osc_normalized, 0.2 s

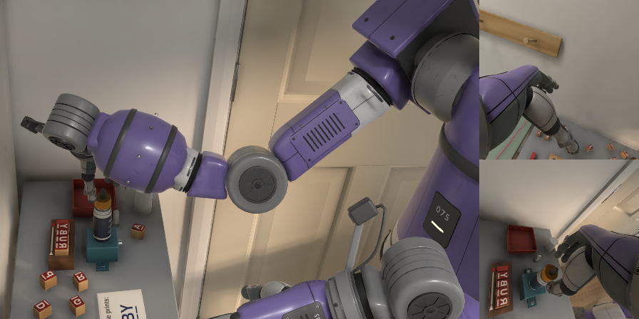R 409 -421 165, 0 0 -100, -80 -60 0, 46, tips 15 16 124, 24 77 125, 6 77 125, -10 40 66. L 442 58 356, 26 -71 -65, -95 -31 -5, 96, tips 15 12 123, 21 -106 124, 4 -106 125, -13 -107 122. Base. Camera 696 442 884, -45 -69 -57, -88 46 14

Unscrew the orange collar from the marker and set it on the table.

[0.000, -0.004, -0.099, 0.000, 0.000, 0.000, 0.21, 0.001, 0.012, 0.000, 0.000, -0.026, 0.000, 0.000, -0.027, 0.000, 0.000, 0.000, 0.000, 0.000, 0.000, 0.000, 0.000, 0.000, 0.000, -1.00, 0.000, 0.000, 0.000, 0.000, 0.000, 0.000, 0.000, 0.000, 0.000, 0.000, 0.000, 0.000, 0.000, 0.000, 0.000]
